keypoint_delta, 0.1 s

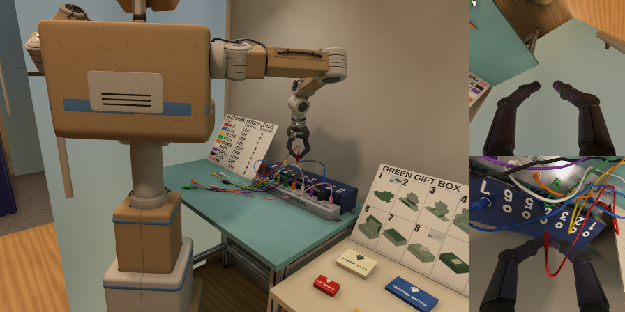R 289 342 1152, 13 96 24, -85 -2 53, 6, tips 0 -12 146, 0 11 146. L -463 221 1188, -9 94 33, -97 -1 -24, 20, tips 0 18 146, 0 -18 147. Base. Camera 1352, 1 29 96, 100 -3 0

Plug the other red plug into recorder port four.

R507526498496500504507500498t500518491i500473485 L500500501495501498504501501t500501500i500500499 B500500500
